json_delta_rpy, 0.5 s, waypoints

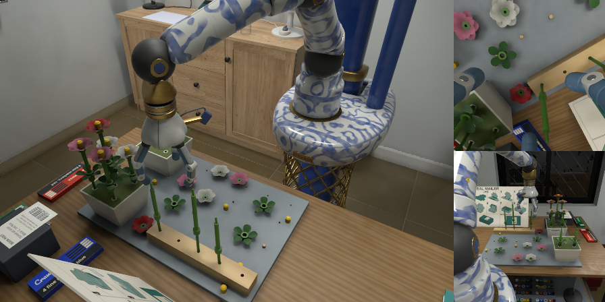R 576 -140 962, -1 -1 -100, 88 47 -1, 89, tips 0 -58 147, 42 24 147, -45 26 147. Base. Camera 968 263 1426, -67 -44 -60, -54 84 -1

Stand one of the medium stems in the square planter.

{"arm": {"position": {"x": 54.0, "y": -3.6, "z": 36.8}, "rotation": {"roll": 0.4, "pitch": -0.5, "yaw": 9.2}, "grip": 0.35, "thumb": {"thumb_x": 0.0, "thumb_y": 18.8, "thumb_z": 0.0}, "index": {"index_x": -19.9, "index_y": -11.2, "index_z": 0.1}, "middle": {"middle_x": 19.8, "middle_y": -11.2, "middle_z": 0.1}}}
